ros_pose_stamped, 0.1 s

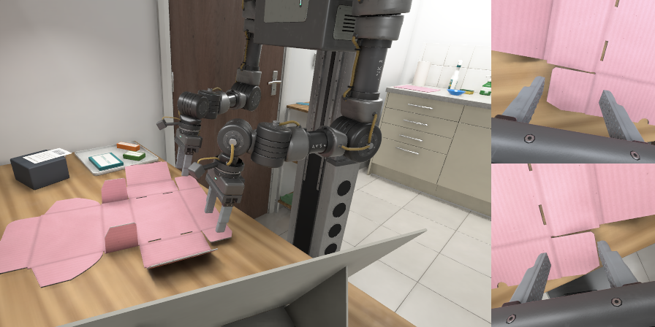R 402 -98 62, 20 4 -98, 2 -100 -4, 60. L 400 203 62, 20 -4 -98, 0 -100 4, 70. Base. Camera 611 764 468, -42 -82 -40, -90 43 6
right_pose: {position: {x: 0.4021, y: -0.0977, z: 0.0620}, orientation: {x: -0.994, y: -0.007, z: -0.103, w: 0.019}}
right_gripper: {position: 0.0604}
left_pose: {position: {x: 0.3996, y: 0.2027, z: 0.0618}, orientation: {x: 0.995, y: 0.001, z: 0.103, w: 0.020}}
left_gripper: {position: 0.0703}
base: {forward: 0.0000, left: 0.0000, turn_left: 0.000}

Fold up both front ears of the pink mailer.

right_pose: {position: {x: 0.4014, y: -0.1521, z: 0.0555}, orientation: {x: -0.994, y: -0.007, z: -0.112, w: 0.018}}
right_gripper: {position: 0.0450}
left_pose: {position: {x: 0.3986, y: 0.2562, z: 0.0551}, orientation: {x: 0.993, y: 0.001, z: 0.113, w: 0.017}}
left_gripper: {position: 0.0451}
